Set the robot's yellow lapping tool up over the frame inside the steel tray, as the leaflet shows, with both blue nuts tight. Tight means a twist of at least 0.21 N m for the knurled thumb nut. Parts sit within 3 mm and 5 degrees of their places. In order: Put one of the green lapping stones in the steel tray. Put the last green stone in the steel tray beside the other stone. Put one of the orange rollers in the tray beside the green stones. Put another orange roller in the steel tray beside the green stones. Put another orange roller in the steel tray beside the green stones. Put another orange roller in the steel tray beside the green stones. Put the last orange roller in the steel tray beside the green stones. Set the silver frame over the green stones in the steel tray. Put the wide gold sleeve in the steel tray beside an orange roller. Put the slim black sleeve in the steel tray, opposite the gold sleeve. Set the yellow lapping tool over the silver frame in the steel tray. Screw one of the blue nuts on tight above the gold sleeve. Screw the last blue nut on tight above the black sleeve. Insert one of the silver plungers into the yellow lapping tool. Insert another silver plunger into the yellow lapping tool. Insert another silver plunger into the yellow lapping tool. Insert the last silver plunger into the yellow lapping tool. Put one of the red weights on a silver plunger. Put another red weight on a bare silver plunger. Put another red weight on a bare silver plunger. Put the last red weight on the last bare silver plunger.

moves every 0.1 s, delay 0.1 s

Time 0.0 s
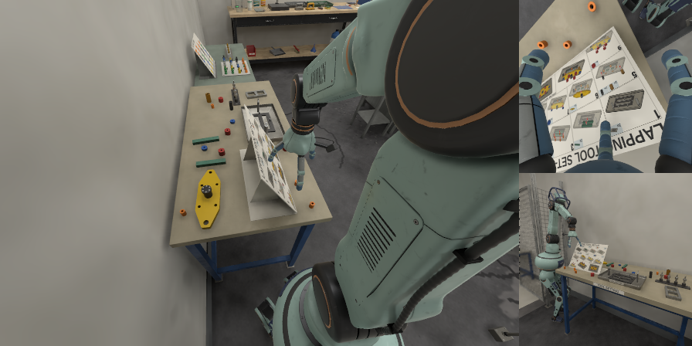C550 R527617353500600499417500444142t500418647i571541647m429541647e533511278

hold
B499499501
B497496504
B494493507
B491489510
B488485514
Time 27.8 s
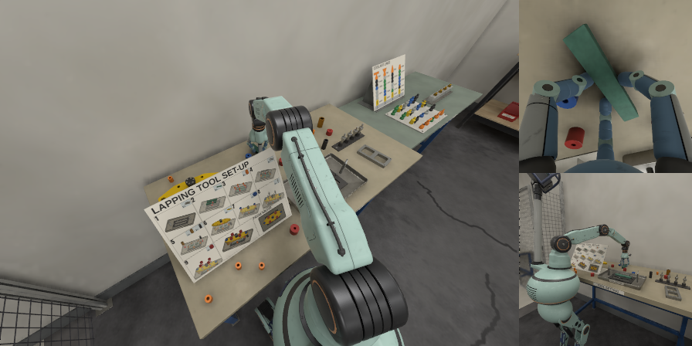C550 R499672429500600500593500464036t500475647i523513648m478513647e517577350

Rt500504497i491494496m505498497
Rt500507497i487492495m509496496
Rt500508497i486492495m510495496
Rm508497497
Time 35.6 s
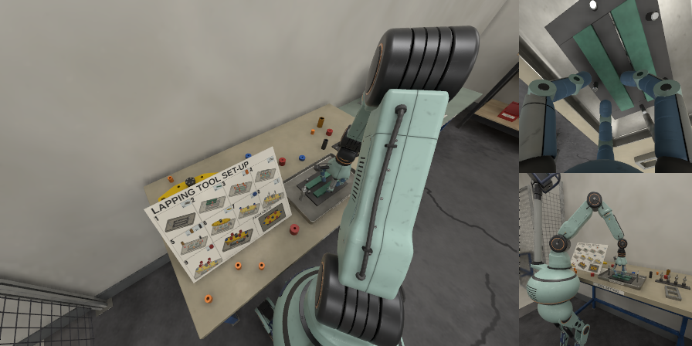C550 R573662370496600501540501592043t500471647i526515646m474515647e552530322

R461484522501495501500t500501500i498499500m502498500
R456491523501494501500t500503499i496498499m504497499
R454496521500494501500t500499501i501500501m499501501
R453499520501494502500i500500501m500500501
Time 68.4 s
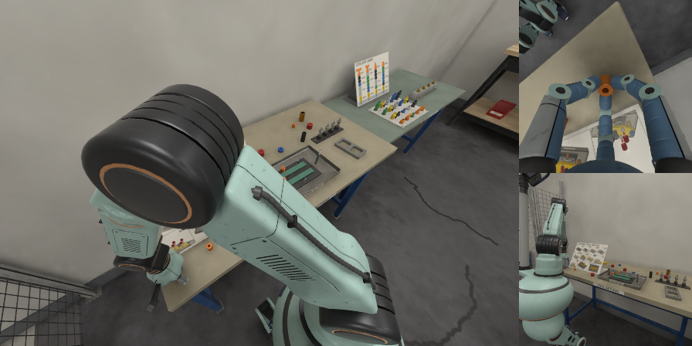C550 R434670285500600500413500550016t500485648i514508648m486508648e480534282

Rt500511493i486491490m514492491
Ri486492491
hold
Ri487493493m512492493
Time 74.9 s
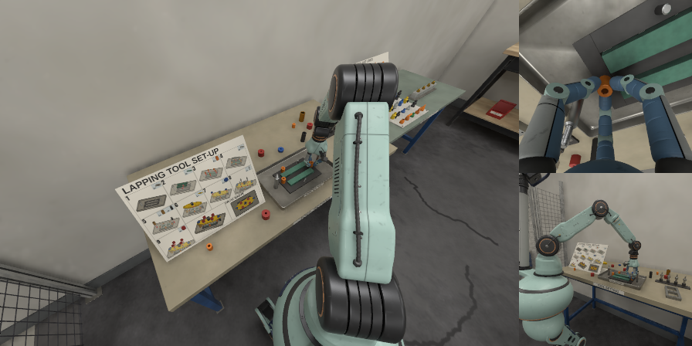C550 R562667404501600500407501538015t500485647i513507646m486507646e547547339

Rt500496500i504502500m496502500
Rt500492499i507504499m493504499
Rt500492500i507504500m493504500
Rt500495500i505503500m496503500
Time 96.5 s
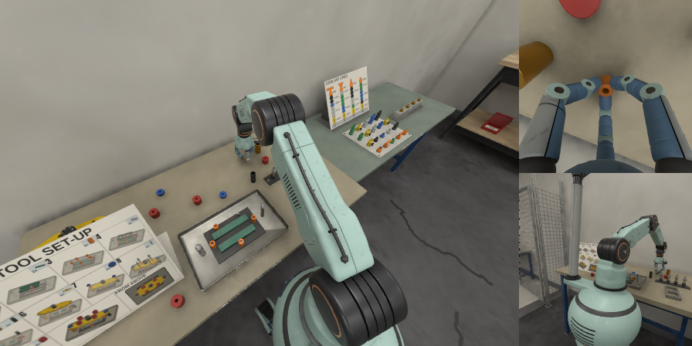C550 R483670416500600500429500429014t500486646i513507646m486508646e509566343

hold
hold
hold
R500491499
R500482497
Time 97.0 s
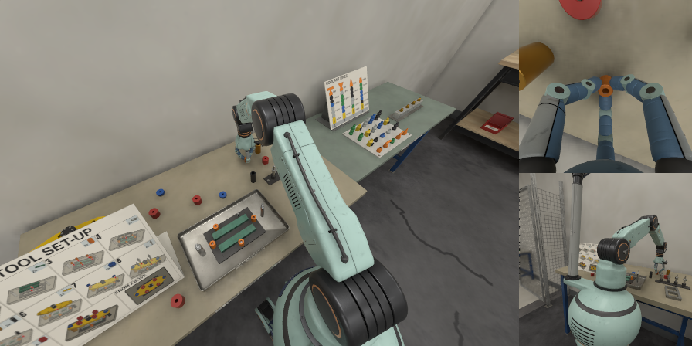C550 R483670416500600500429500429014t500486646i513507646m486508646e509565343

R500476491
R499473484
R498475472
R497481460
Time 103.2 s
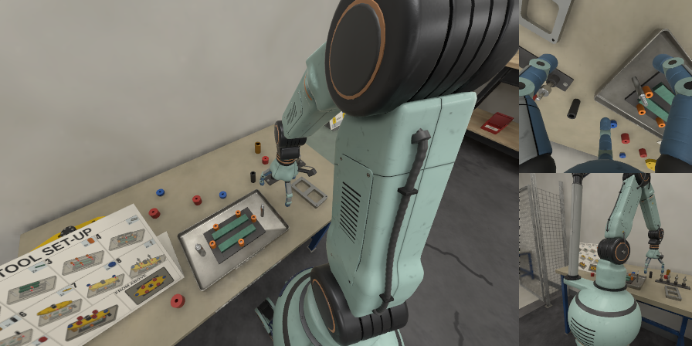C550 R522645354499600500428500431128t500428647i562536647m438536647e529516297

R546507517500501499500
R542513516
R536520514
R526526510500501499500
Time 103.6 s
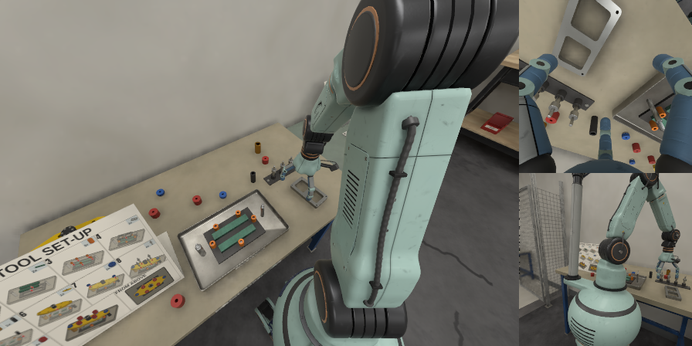C550 R542648361499600500427499432128t500428647i562536647m438536647e535519305

R517528506
R509526503
R504521502
R501512501
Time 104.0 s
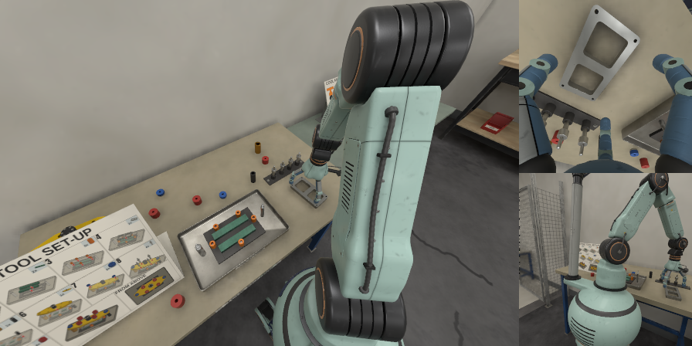C550 R550658363499600499426499432128t500428647i562536647m438536647e539525315

R500504500
hold
hold
R500508501500501500500
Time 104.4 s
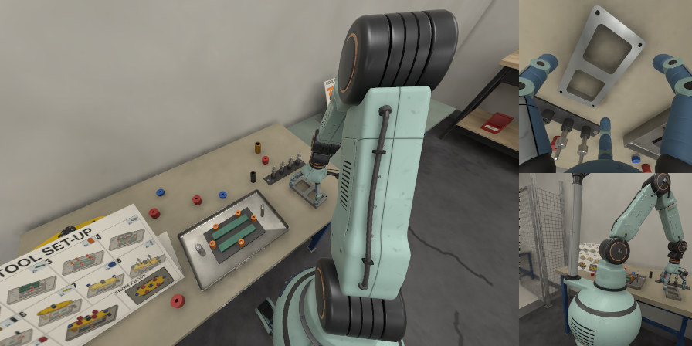C550 R550663364500600500426500432128t500428647i562536647m438536647e540527318

R499516502500503500500
R499519502
R499517501500501500500
R500514501
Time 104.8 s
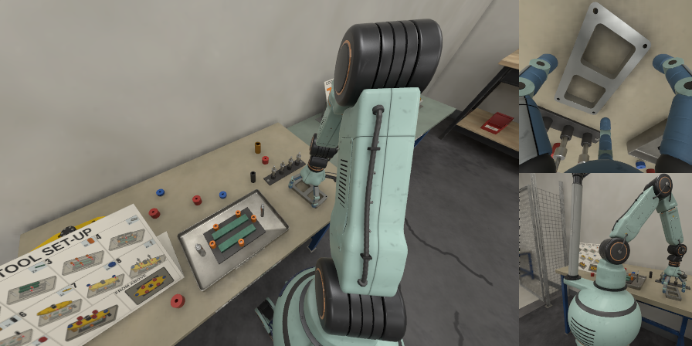C550 R550668364500600500424500434128t500428647i562536647m438536647e540530322

R500511500
R500506500
hold
hold
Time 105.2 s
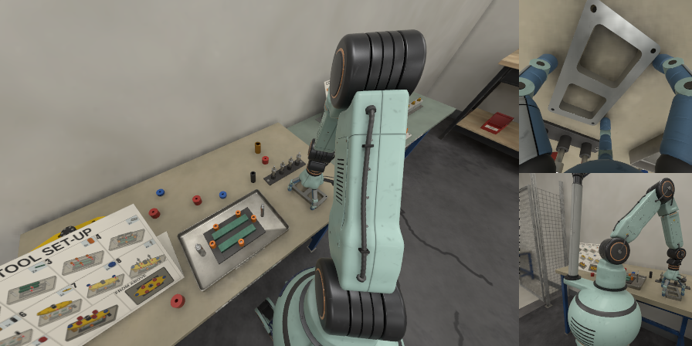C550 R550673364500600500424500435128t500428647i562536647m438536647e540533326

Rt500506500i496498500m505498500
hold
Ri496498500m504498500
Ri496498500m504497500
Rt500501500i496498500m504497500
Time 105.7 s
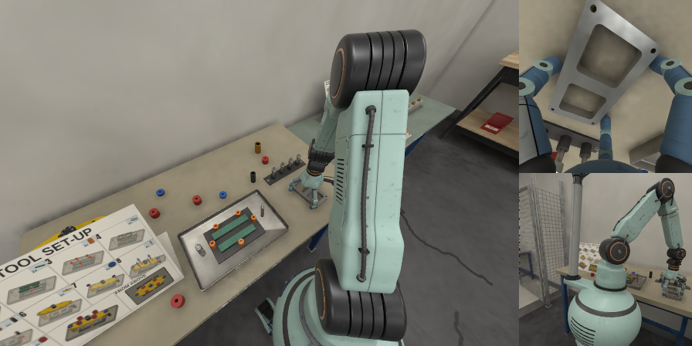C550 R550673364500600500424500435116t500434647i557533647m443533646e540533326

Rt500501500i496498500m504497500
Rt500503500i496498500m505497500
Rt500503500i496498500m505497500
Rt500504500i496497500m505497500
Rt500499500i496497500m505497500
Rt500498500i496497500m500500501
Ri496497500m499500500
Ri496497500
Ri496497500
Ri496497500
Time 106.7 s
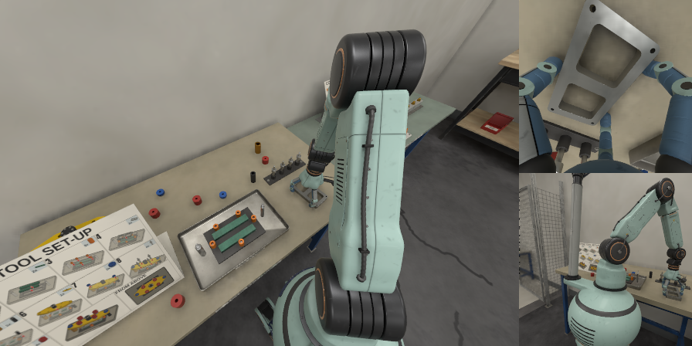C550 R550673364500600500424500435105t500434647i549529646m449530646e540533326

Ri496497500
Rt500509500i494496500m507496500
Rt500518500i484490499m517490499
Rt500526499i474484496m527484497
Rt500526499i475482495m524484496
Rt500531497i479480494m520482495
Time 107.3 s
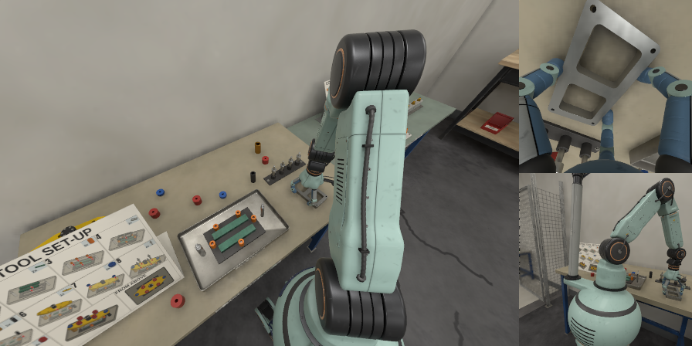C550 R550673364500600500424500435092t500437647i540528646m459528646e540533326

Ri487479495m512481496
Rt500529497i490479495m509481496
Ri490477495m508479496
hold
R500499500i492477496m507479497
R500494501
R500487500501499499500t500530498i493477496m505479497
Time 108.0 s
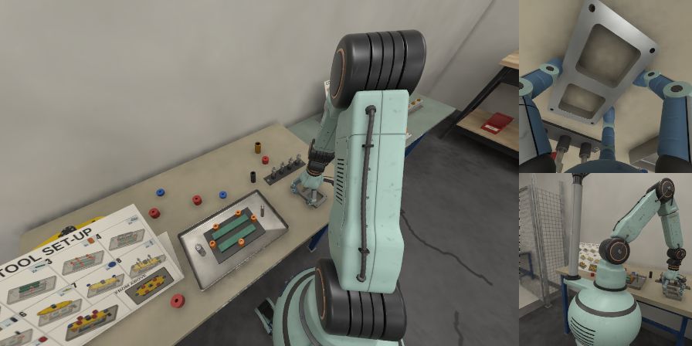C550 R550673364500600499424499435083t500437646i533526646m466526646e540533326

R500480500501497499500i494477495
R500473499500494500500i495477495m504479496
R499468499500492500500
R497465498500490500500i496476496m502479497
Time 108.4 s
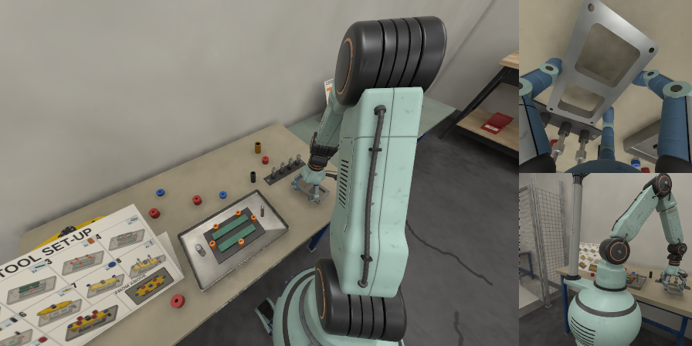C550 R550664364500600500429499430083t500436646i533525646m465525646e540528320

R492464494500488499500
R487462491500486499500
R478464485500484500500
R471471479500482500500
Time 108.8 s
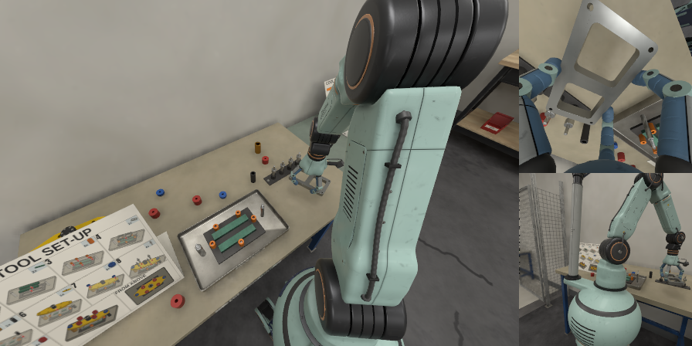C550 R545649361500600500444500417084t500435646i533525646m465525646e537520307

R465480476500482500500
R463489475500482500500
R463495475500482500500
R462498475500482500500
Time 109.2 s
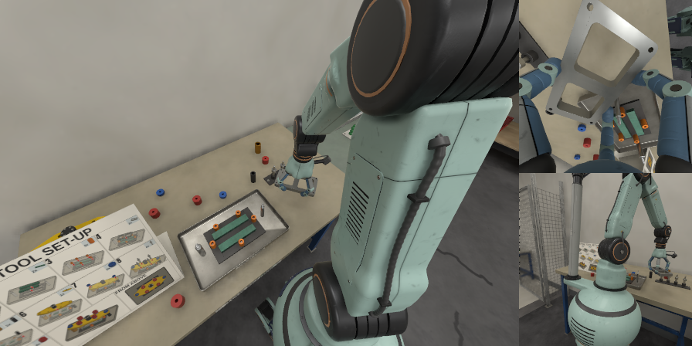C550 R530642351501600500469500405084t500435646i533525646m465525646e532514294

R462499475500482500500
R462498475500482501500
R463498476500482501500
R462499475500482501500
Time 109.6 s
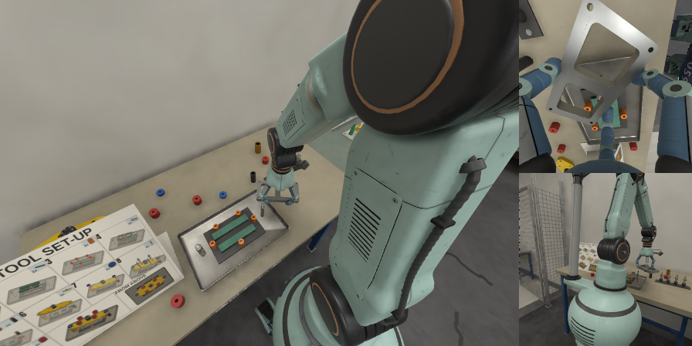C550 R515642341501600500493500400084t500435646i533525646m465525646e530513287

R461499475499482501500
R461499474499482500500
R462501474500483501500
R463504475500483501500
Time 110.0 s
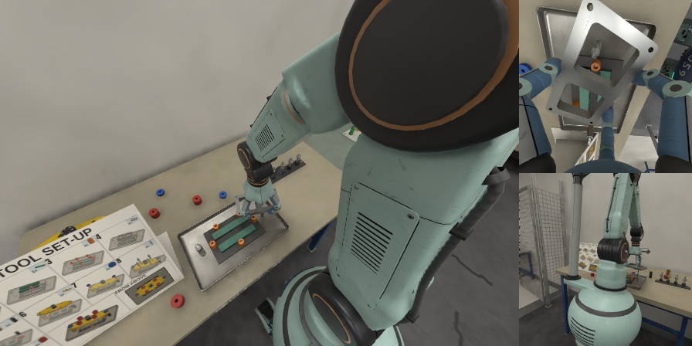C550 R496642329502600500524499403084t500435646i533525646m465525646e527512283

R467509478500485501500
R471513481500487501500
R477517485500489501500
R483520489500491501500
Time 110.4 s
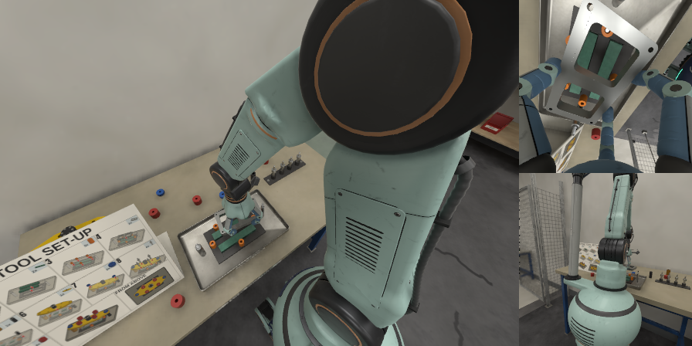C550 R483647320502600500545499411084t500435646i533525646m465525646e521514285

R489520493500493501500
R494519496500494501500
R498515498500495501500
R499511499500496501500
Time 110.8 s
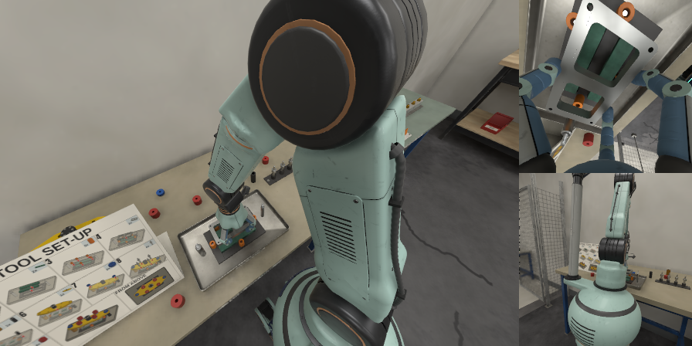C550 R479657317502600500555499416084t500435646i533525646m465525646e513518291

R500505500
hold
hold
R502500499498500497500
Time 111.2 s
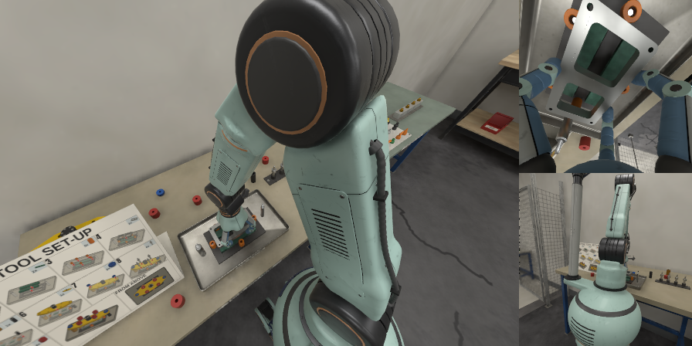C550 R479659317501600500557499418084t500435646i533525646m465525646e510519293

R503503498495500494500
R502504499495500495500
R500503501498500497500
R498501501
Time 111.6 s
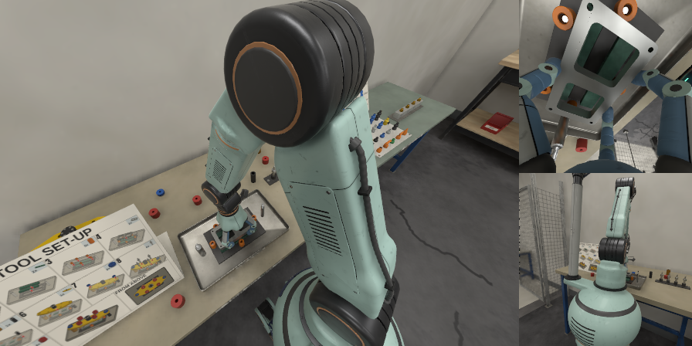C550 R480661317508599493557490418084t500435646i533525646m465524646e507521295

R496500500
R497500500502500503500
R500502500504500505500
R502504499504500505500
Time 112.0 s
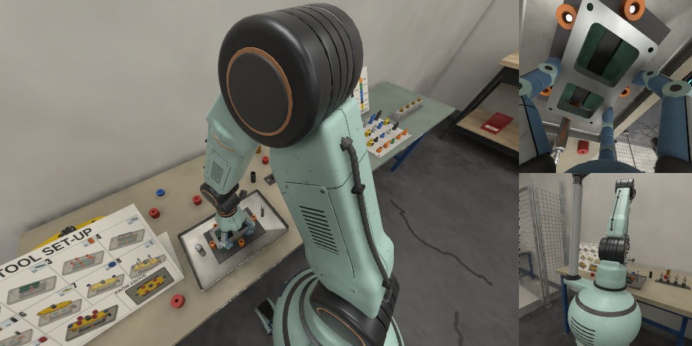C550 R478663317506600495557492418084t500435646i533525646m465524646e506522296

R502504499504500505500
R501504499503500504500
R501503499
R501501500501500501500
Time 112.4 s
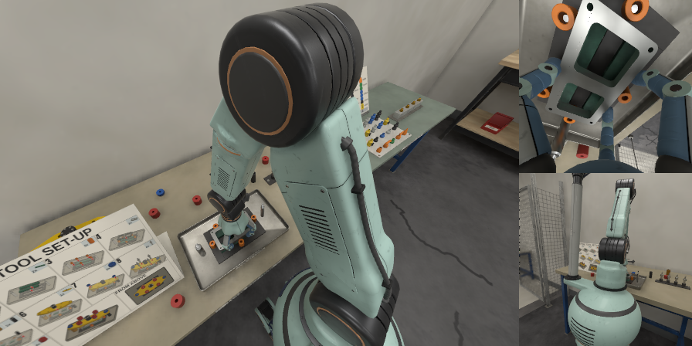C550 R479666317501600499557499418084t500435646i533525646m465524646e506522297

R501500500
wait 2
R500498500
hold
R500501500t500524500i494485497m503487498
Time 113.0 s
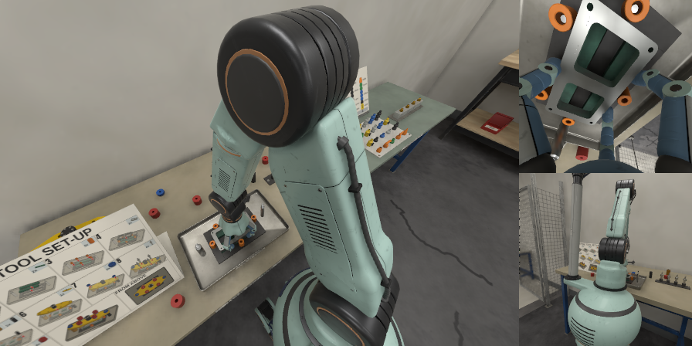C550 R479666317500600500557500418084t500435646i533525646m465524646e505523297

Rt500508501i498495500m501496500
Rt500499500i501500500m499501500
Rt500497499i503501500m497501500
Rt500495499i505502500m495502500
Rt500488500i526511500m476510500
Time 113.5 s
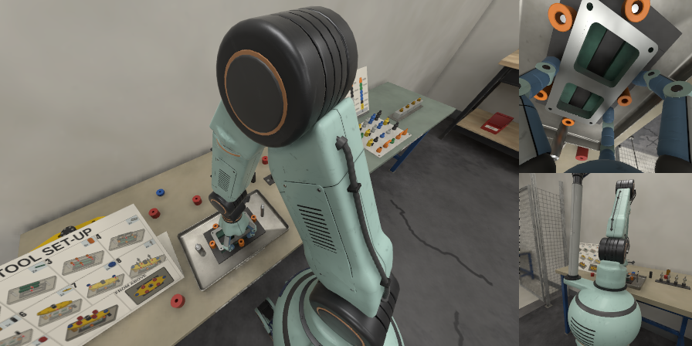C550 R479667317500600500557500418088t500432645i534527646m464526646e505523297

Rt500490501i532513499m470512499
Rt500496501i523508499m480508499
Rt500506501i508501499m493502499
Rt500509501i499498500m502498500
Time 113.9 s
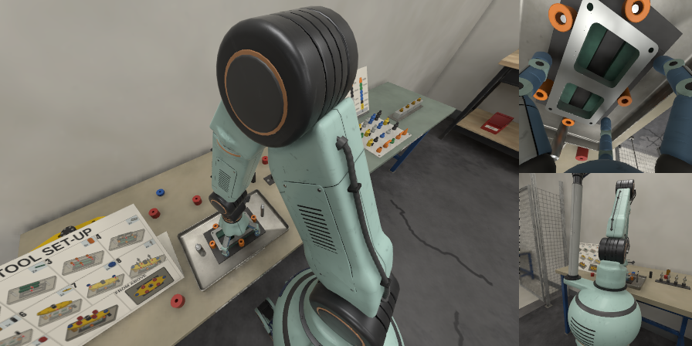C550 R479667317500600500557500418132t500423646i562537646m438536646e505523297

Ri498498501
hold
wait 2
R500489500t500510500i490494500m511493500
R500479502500502500500
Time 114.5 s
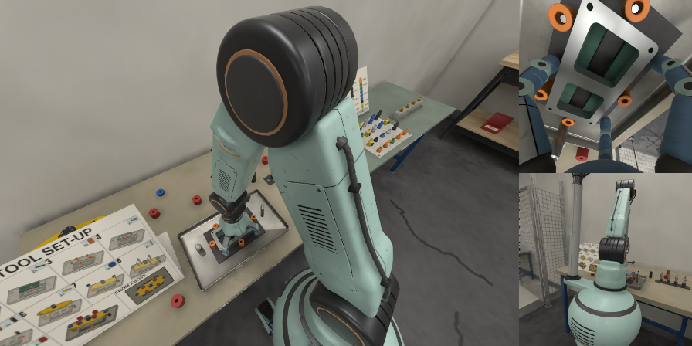C550 R479666317500600500557500418122t500431647i560535647m441534646e505523297

R499473508500506500500t500509500i491494500m511494500
R497471517499511500500t500506500i490494500m511494500
R495476531499515500500t500505500i490494500m511494500
R494483542500517500500t500505500i490494500m511494500
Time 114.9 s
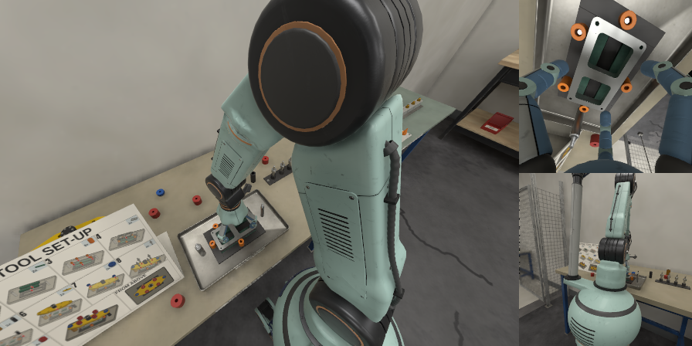C550 R478654322499600500547500411094t500442647i548527647m454526646e512518292

R494491546500517500500t500507500i490494500m511494500
R495496546500518500500t500508500i490494500m510494500
R497499545500518500500t500509500i489494500m509495500
R499500544501518500500t500511500i495497500m504498500
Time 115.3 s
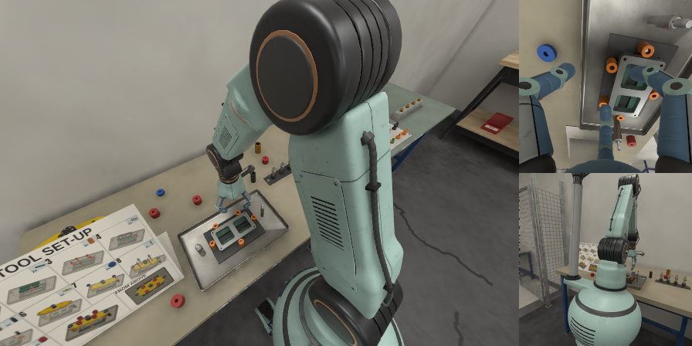C550 R476651340499600499525499403074t500449647i537521647m465520646e512520298

R500500543501518500500t500512500i495497500m503498500
R501500542501518500500t500512500i497498500m502499500
R502500541501518500500t500502499i494497498m505497499
R503500540501518500500t500507498i486492496m513492497
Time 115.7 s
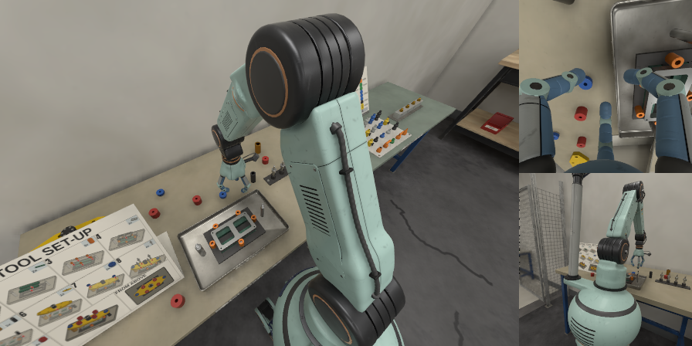C550 R476651361499600500493500400054t500464647i530517647m471517646e510526308

R505500539501518501500t500504499i495497499m504498499
R506500540501518501500t500512498i490494497m509495497
R507500540500518500500t500500501i507504502m493504502
R507500540500518500500
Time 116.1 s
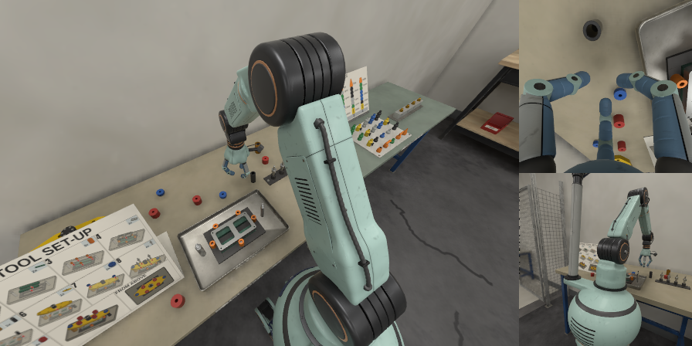C550 R478651379498600500466500406035t500471645i520511644m479512644e510532317

R509501539501518500500
R510501539501518500500
R511500540501518500500
R513500540501518501500
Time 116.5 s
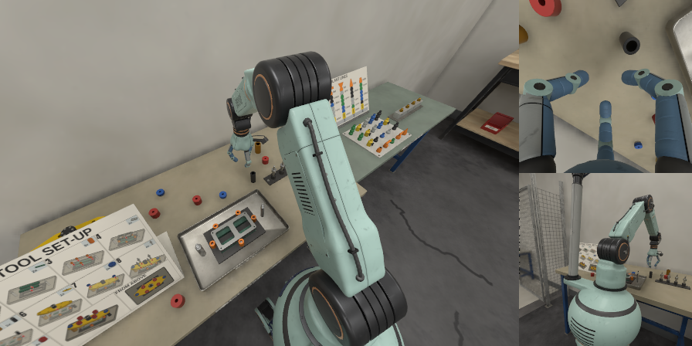C550 R483651396499600501441500419049t500467646i528516646m472516647e511540327

R515500541501518501500
R516500541501518500500
R517501541501518500500
R518502540501517500500
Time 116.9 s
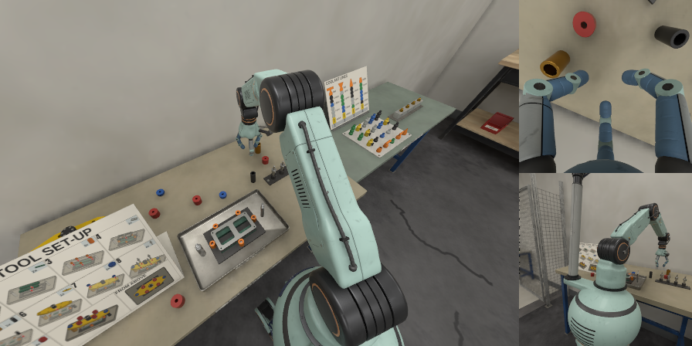C550 R489651415499600501421500439050t500467646i528516646m472516647e513551336

R518503537501514500500
R517505532501512500500
R513508524501510500500
R510509518501508500500
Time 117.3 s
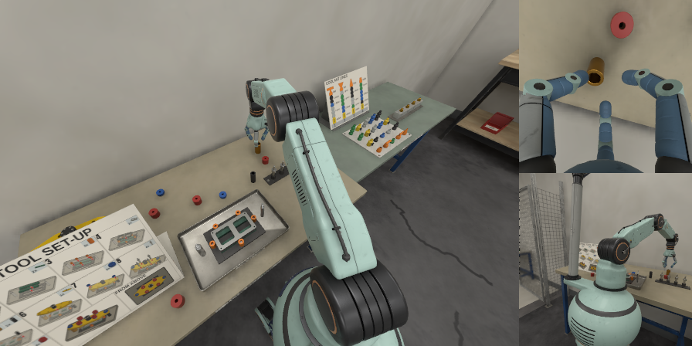C550 R497653430499600502410500457050t500467646i528516646m472516647e517565346

R505506510
hold
R500500500
hold
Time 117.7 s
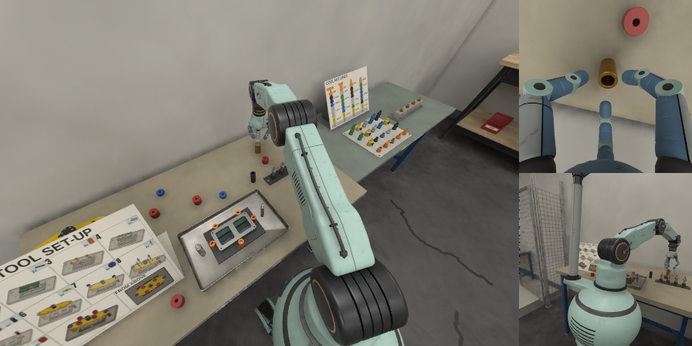C550 R499655433499600503408500461050t500467646i528516646m472516647e518572349

R500501500t500503500i497499500m503498500
R497507500t500504499i494497498m507496498
R495514500t500503500i498499500m502499500
R496517500501500500500t500506498i492495497m508495497
R499516500t500499501i501501501m499500501
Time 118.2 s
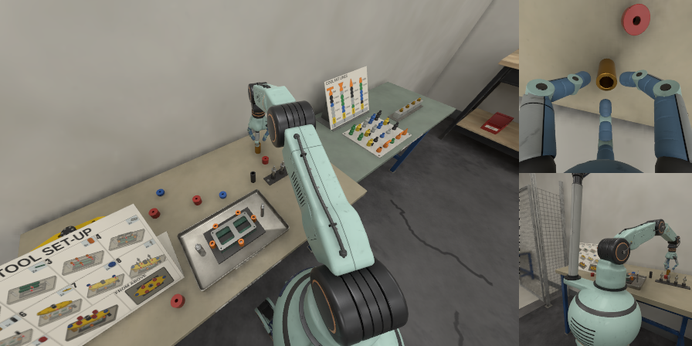C550 R498658433499600503408500461041t500470646i524514645m476514646e518573349

R500513500t500499501m498501501
R500510500i504502502
R500506500
hold
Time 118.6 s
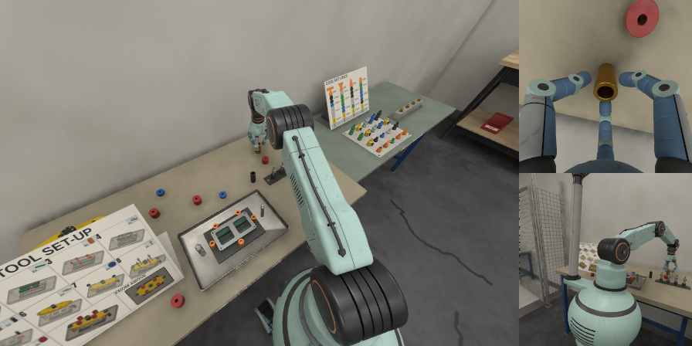C550 R498664433499600504408501461042t500470647i525515646m475514647e517575350

hold
hold
Rt500505500i496497500m505498500
hold
Rt500505500i495497500m505497500
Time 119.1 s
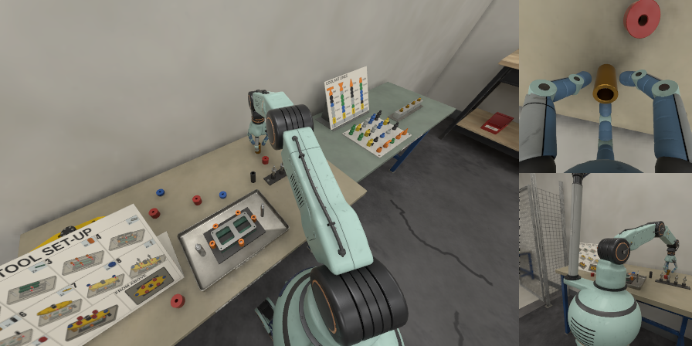C550 R498664433499600504408501461040t500472647i524514647m476514647e517576350

Rt500505500i495498500m505497500
Rt500505500i495498500m504497500
Rt500505500i495498500m501499500
Rt500501499i498499499m502498499
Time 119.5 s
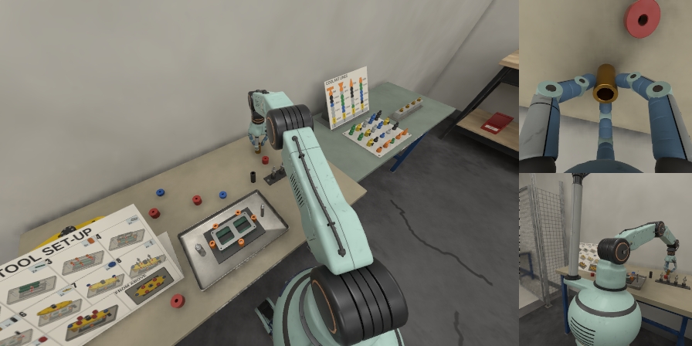C550 R498664433499600504408501461030t500478647i520511647m480512647e517575350

Rt500506497i492496496m509495496
Rt500510495i487492493m515491493
Ri488493494m514492494
Rm512493494
